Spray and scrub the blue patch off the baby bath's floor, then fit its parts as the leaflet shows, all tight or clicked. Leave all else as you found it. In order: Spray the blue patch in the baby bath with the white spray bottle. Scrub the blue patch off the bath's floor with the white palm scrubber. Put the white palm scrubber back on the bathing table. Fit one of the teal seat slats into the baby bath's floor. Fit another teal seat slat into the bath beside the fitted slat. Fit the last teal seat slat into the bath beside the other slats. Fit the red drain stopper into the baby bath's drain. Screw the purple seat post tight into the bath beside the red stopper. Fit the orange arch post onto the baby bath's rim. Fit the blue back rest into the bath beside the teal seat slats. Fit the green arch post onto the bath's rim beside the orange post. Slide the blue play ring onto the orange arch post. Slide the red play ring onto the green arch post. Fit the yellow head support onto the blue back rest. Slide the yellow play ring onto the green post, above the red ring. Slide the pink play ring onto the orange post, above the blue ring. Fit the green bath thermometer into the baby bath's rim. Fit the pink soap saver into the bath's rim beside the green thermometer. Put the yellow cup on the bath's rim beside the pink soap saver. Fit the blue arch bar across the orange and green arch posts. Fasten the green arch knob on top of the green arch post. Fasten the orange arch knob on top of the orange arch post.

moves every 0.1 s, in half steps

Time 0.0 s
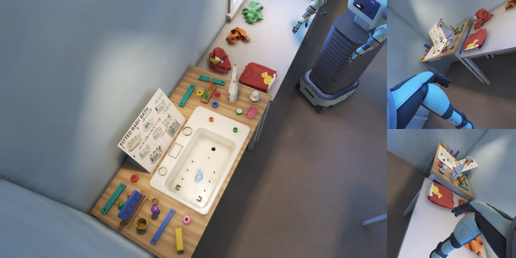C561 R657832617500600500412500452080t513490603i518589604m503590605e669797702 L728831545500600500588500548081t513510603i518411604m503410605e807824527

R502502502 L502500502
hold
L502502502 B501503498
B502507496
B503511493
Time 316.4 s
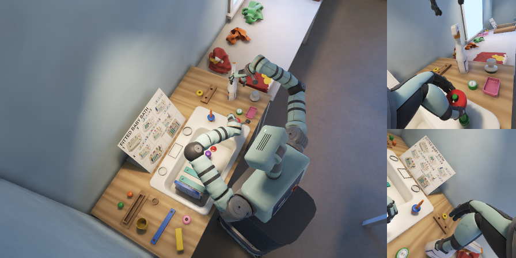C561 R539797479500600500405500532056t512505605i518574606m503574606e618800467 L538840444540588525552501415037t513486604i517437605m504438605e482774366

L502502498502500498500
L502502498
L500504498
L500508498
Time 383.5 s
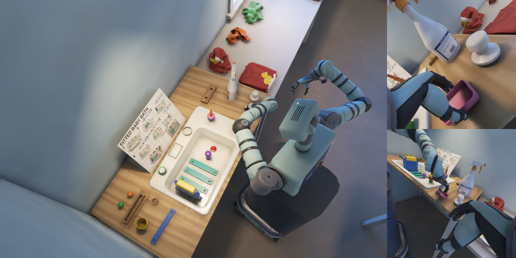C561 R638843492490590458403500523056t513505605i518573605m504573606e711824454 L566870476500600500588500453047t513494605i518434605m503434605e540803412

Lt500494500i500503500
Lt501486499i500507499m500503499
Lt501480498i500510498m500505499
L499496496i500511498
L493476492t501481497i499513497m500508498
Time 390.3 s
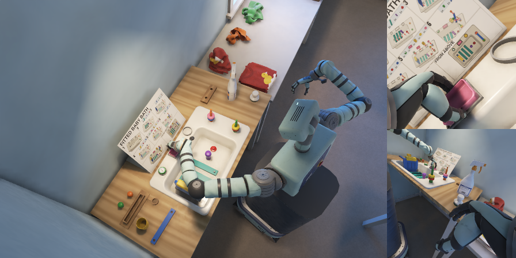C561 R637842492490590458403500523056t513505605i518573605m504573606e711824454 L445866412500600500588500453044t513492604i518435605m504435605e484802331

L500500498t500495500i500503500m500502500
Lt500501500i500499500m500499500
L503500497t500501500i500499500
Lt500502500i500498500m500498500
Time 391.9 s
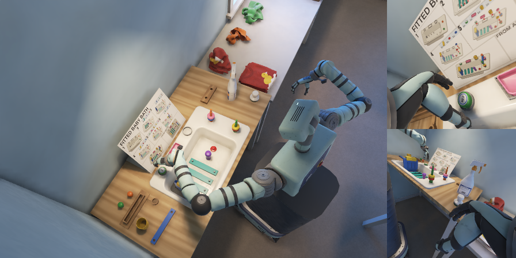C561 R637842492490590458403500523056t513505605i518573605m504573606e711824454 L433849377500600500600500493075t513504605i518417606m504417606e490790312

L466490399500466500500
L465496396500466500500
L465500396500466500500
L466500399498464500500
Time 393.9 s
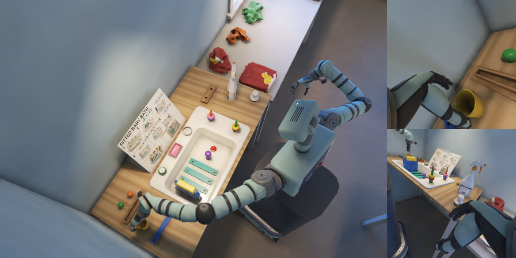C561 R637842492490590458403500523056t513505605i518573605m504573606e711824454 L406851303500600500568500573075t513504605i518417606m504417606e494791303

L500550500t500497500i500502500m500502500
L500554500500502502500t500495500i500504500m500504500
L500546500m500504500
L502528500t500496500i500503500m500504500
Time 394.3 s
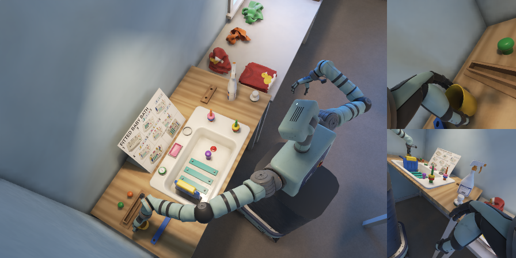C561 R637842492490590458403500523056t513505605i518573605m504573606e711824454 L406861303500600500569500572066t513500605i518421606m504421606e492796304

Lt500496500i500503500m500504500
Lt500496500i500503500m500505500
Lt500496500i500503500m500505500
Lt500496500i500503500m500505500
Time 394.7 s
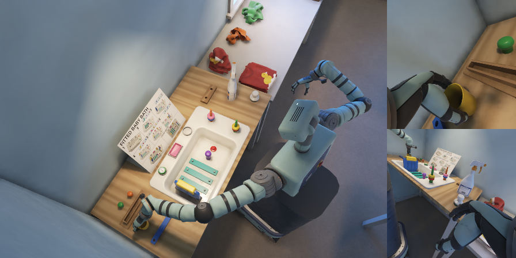C561 R637842492490590458403500523056t513505605i518573605m504573606e711824454 L406862303500600500569501572059t513496605i518424606m504426606e492796304

Lt500496500i500503500m500505500
Lt500496500i500503500m500505500
Lt500501500i500503500m500500499
Li500503500
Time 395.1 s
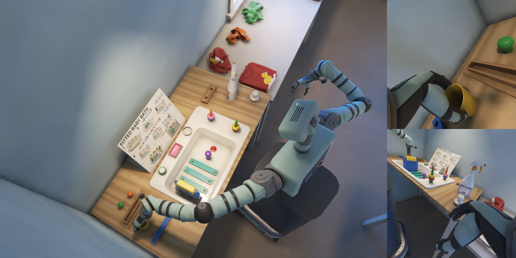C561 R637842492490590458403500523056t513505605i518573605m504573606e711824454 L406862303500600500569501572054t513494605i518428606m504429605e492796304

Li500503500
Li500503500
Li500504500
L502500500502498500500t500495500i500501500m500501501
Lt500489500i500504500m500503500
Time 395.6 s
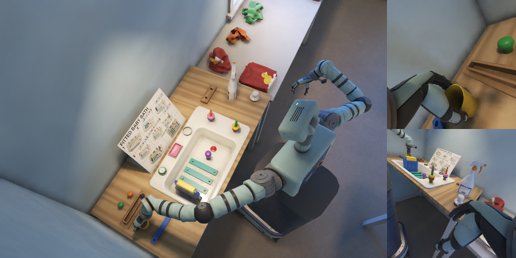C561 R637842492490590458403500523056t513505605i518573605m504573606e711824454 L406861303500600500568500573054t513496605i518430606m504428605e492796304

Lt501484499i500507499m500505500
L502500498t501487499
Lt501487499i499510499m500506499
L502496500t501487499
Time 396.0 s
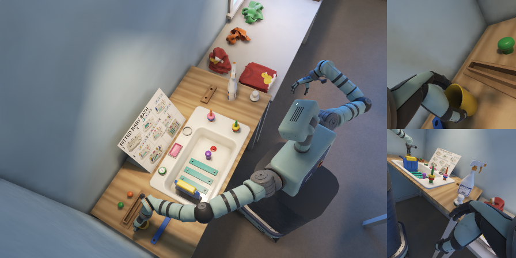C561 R637842492490590458403500523056t513505605i518573605m504573606e711824454 L406861303499600500568500573050t513492605i518430605m504429605e492796304

L505474507500504500500m500506499
L510452521500508500500
L521446547500514498500
L529452574500522498500
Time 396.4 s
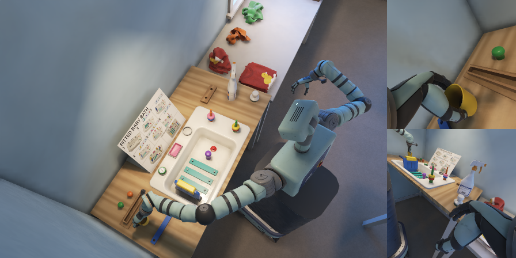C561 R637842492490590458403500523056t513505605i518573605m504573606e711824454 L408853309500600500573500568050t513492605i517430605m503430605e494791301

L534470589500526500500
L536486598500526500500
L538496600500526498500
L537500602500528498500t499486499e496492511
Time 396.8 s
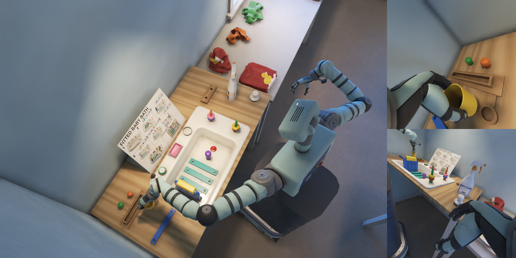C561 R637842492490590458403500523056t513505605i518573605m504573606e711824454 L416848330500600500585500553050t513492605i517430605m503430605e496787300

L540502601502528500500e493492515
L538502598502526500500
L538502598500526498500
L538502600500526498500
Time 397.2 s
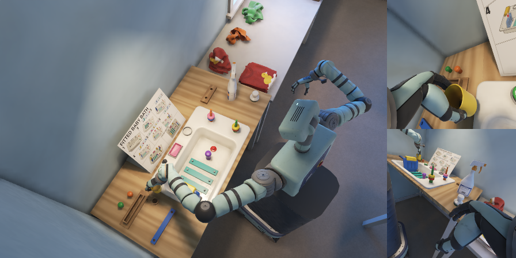C561 R637842492490590458403500523056t513505605i518573605m504573606e711824454 L424848352500600500594500534050t512492605i517430605m503430605e493787304

L538502600502526498500
L538502598502526498500
L537500596500526500500
L536500598500526500500
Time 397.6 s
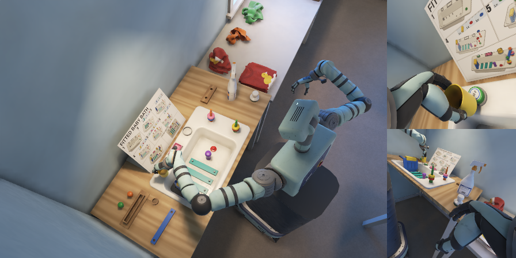C561 R637842492490590458403500523056t513505605i518573605m504573606e711824454 L432848375500600500599500514050t512492605i517430605m503430605e489790313

L536502598502526500500
L537502596502526500500e484506554
L538502598500528500500e485506560
L538500598500528500500e489506563
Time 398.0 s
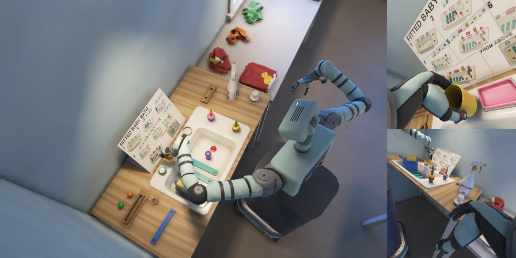C561 R637842492490590458403500523056t513505605i518573605m504573606e711824454 L440848397500600499600500493050t512492605i517430605m503430605e486792325

L538500598502526498500e490512563
L537500596502526500500e494512566
L537504596500526500500
L536500598502526500500
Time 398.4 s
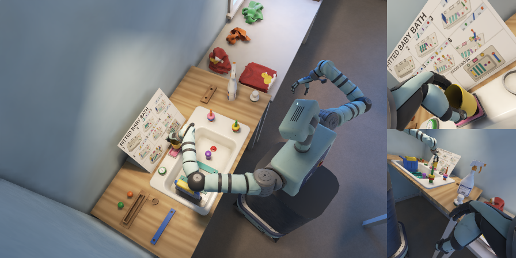C561 R637842492490590458403500523056t513505605i518573605m504573606e711824454 L448848417500600499597500476050t512492605i517430605m503430605e484794340

L537508596502526500500
L536510591502526500500
L529512574502522500500
L521512554500516500500
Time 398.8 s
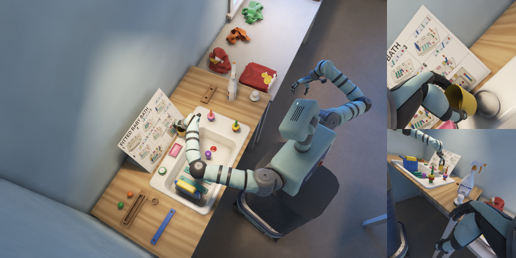C561 R637843492490590458403500523056t513505605i518573605m504573606e711824454 L456850440500600499590499456050t512492605i517430605m503430605e486799355

L513506527502508500500t501486499
L503502505502502500500
hold
hold
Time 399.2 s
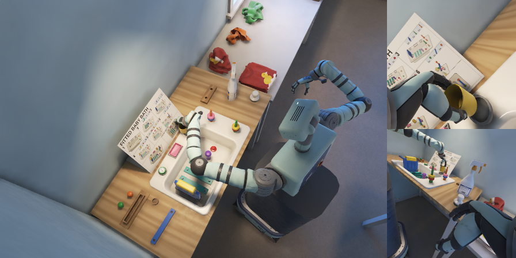C561 R638843492490590458403500523056t513505605i518573605m504573606e711824454 L458851444500600499588499452050t512492605i517430605m503430605e487800358

hold
hold
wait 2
L499500494
hold
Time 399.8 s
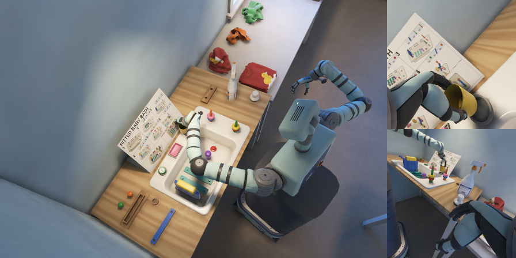C561 R638843492490590458403500523056t513505605i518573605m504573606e711824454 L458851444500600500588499453050t512492605i517430605m503430605e487800358

hold
L500502498
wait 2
L504504499
L508506500
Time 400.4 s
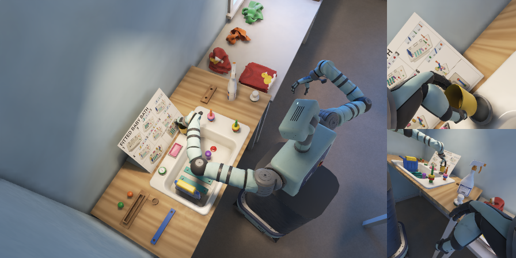C561 R637843492490590458403500523056t513505605i518573605m504573606e711824454 L458851444501600500588499453050t512492605i517430605m503430605e487800358

L511506498500500502500
L511506498
L510506500
L510508500498500500500
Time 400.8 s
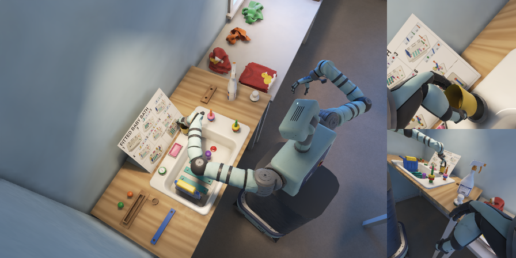C561 R638843492490590458403500523056t513505605i518573605m504573606e711824454 L460852444500600499588500453050t512492605i517430605m503430605e487800359

L510508500
L510506500
L511506498500500502500
L507506497
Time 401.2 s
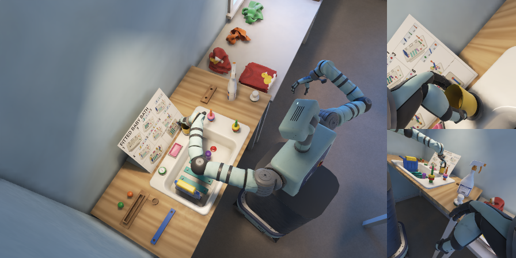C561 R637843492490590458403500523056t513505605i518573605m504573606e711824454 L462854445499600498588500453050t512492605i517430605m503430605e487801359

L502506498
L500508498
L501510496
L501510496
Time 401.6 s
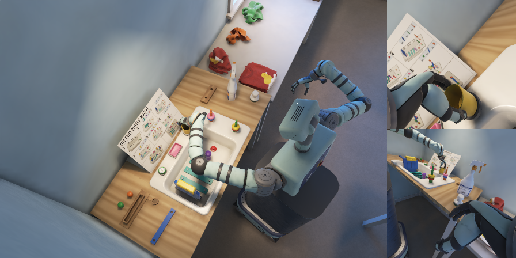C561 R637843492490590458403500523056t513505605i518573605m504573606e711824454 L463855445499600498588500453050t512492605i517430605m503430605e487801360

L498510498
L498510498
L501510496
L501510496
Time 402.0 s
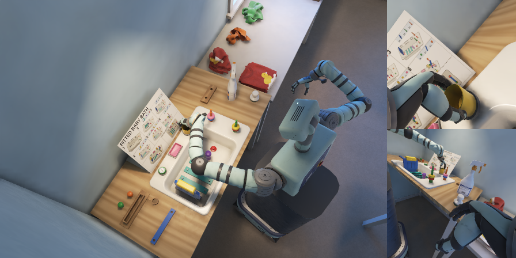C561 R637843492490590458403500523056t513505605i518573605m504573606e711824454 L462857445499600498588500453050t512492605i517430605m503430605e487802360

L500510498
L500508498
hold
hold
hold
